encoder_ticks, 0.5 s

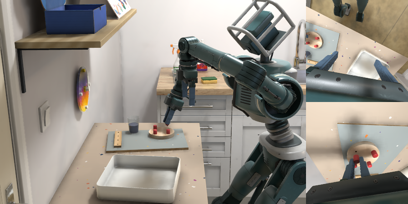R joints 120 47 -126 128 -106 59 -105, 431 -168 70, 39 7 -92, -17 99 0, 16. L joints 127 41 -97 101 -59 101 -118, 404 166 277, 0 0 -100, 0 100 0, 110. Torso joints 355. Base. Camera 778 1783 766, -14 -95 -29, -99 15 -2
3412,2579,617,3507,840,2722,852,16,3492,2509,940,3198,1374,3197,704,110,355,0,0,2048

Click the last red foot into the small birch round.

3385,2570,610,3505,804,2713,875,0,3492,2509,940,3198,1374,3197,704,110,355,0,0,2048
